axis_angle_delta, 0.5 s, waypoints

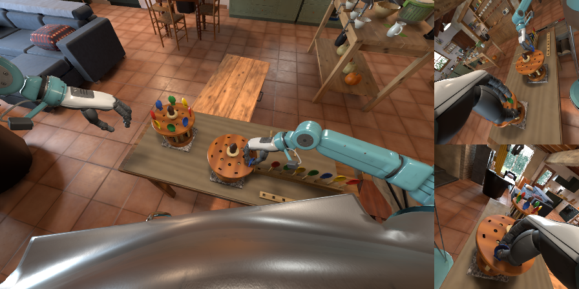R 325 -170 244, -16 18 -97, 62 78 4, 5, tips 16 33 124, 21 53 125, 4 53 125. L 407 249 425, 0 0 -100, -39 92 0, 28, tips 15 -25 125, 22 -68 126, 4 -68 125. Base. Camera 87 -9 781, 52 -7 -85, -13 -99 0

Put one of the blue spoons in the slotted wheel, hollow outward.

right position: 0.0 0.0 -0.1; rotation: -0.47 -0.25 -0.85 0.1; gripper: 0.0; thumb: 0.1 0.0 0.0; index: 0.0 -0.1 0.0; middle: 0.0 -0.1 0.0
left position: 0.0 0.0 0.0; gripper: 2.8; thumb: 0.0 0.1 0.0; index: 0.0 0.1 0.0; middle: 0.0 0.0 0.0
